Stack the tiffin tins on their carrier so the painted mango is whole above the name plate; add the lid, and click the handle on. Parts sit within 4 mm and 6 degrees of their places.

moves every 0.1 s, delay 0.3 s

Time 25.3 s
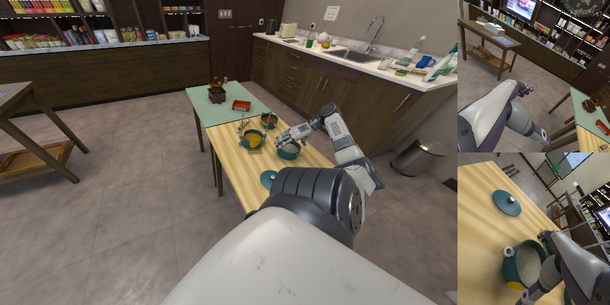C546 R576637392490598515403493478096t515471613i521621615m504620616r488622612l472617592e591594315 L372542297546550574586496449096t515512623i521394624m504394625r487393622l472396602e384591209 E448545

Rt500504502i500493504m500494503r500495503l500495504
Rt500504502i500493504m500494503r500494503l500496503
Rt500504503i500499500m500495503r500494503l500496503
Rt500504503i500501499m500495503r500495503l500493505
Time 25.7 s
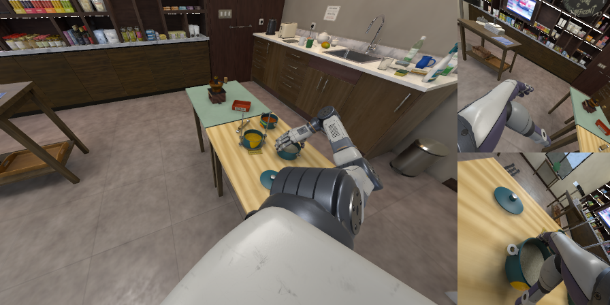C546 R576639392490598515403493478096t515475616i521614619m504614621r488614618l472611597e590595315 L372543297546550574586496449096t515512623i521394624m504394625r487393622l472396602e384591209 E448545

Rt500504502i500503498m500495501r500496502
Rt500505502m500494500r500495501
Rt500502500m501500500r499497500l500499500
Rt500508503i500495502m500498501
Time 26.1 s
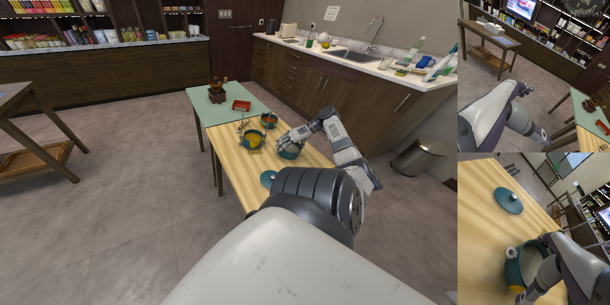C546 R576639392490598515403493478096t515480619i521611621m504608625r488608621l472606601e590595315 L372543297546550574586496449096t515512623i521394624m504394625r487393622l472396602e384591209 E448545

Rt500516504i500491503m500495501
Rt500522505i499488504m500491501
Rm500490501r501496501
Rt500517503i499490503m500487501r501494501
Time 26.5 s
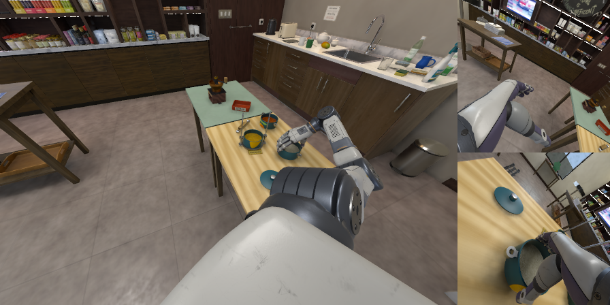C546 R576639392490598515403493478096t515484620i521612620m504606625r487604622l472602603e590595315 L372543297546550574586496449096t515512623i521394624m504394625r487393622l472396602e384591209 E448545

hold
R500498500t499517503
R500492500500501500500t498517503
R499487501500504500500
R497483502500507500500
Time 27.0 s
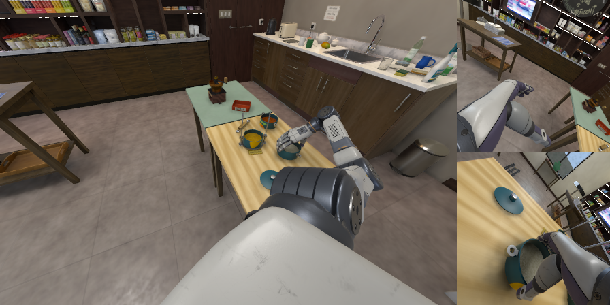C546 R576639392490598515403494478096t516488622i521609622m503607625r487604621l472602603e591595315 L372543297546549574586496449096t515512623i521394624m504394625r487393622l472396602e384591209 E448545

R496481502500511500500
R495478503501515500500t497516503i500491503m501488502
R495476503501518501500
R494473504500519501500
